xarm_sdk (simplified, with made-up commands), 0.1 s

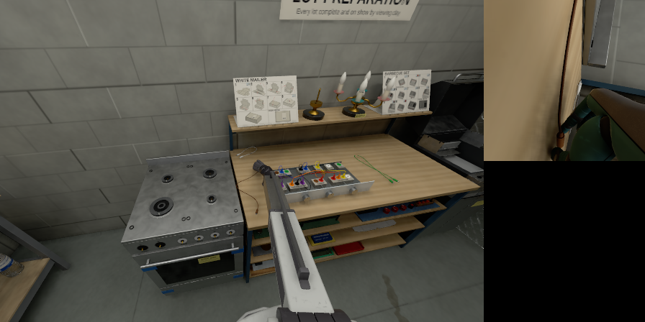R 948 -212 10, 61 -57 -56, 70 71 3, 7, tips 12 29 122, 15 66 123, 6 36 86, -9 31 78, -18 32 70. Base. Camera 38 151 825, 77 -18 -61, -23 -97 0
arm.set_servo_cartesian([948.1, -211.6, 9.6, 176.4, 56.0, 132.7])
arm.set_gripper_position(64)
arm.move_thumb(12.4, 29.1, 121.8)
arm.move_index(15.2, 66.0, 122.7)
arm.move_middle(5.8, 36.3, 86.4)
arm.move_ring(-9.0, 30.9, 78.3)
arm.move_little(-18.2, 32.1, 70.2)
base.move(0.0, 0.0, 0.0)

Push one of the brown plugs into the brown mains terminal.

arm.set_servo_cartesian([948.5, -211.7, 8.7, 176.2, 55.8, 132.6])
arm.set_gripper_position(1)
arm.move_thumb(15.4, 34.1, 121.9)
arm.move_index(16.2, 61.0, 121.7)
arm.move_middle(5.8, 36.4, 86.4)
arm.move_ring(-9.1, 30.8, 77.6)
arm.move_little(-18.1, 32.7, 69.9)
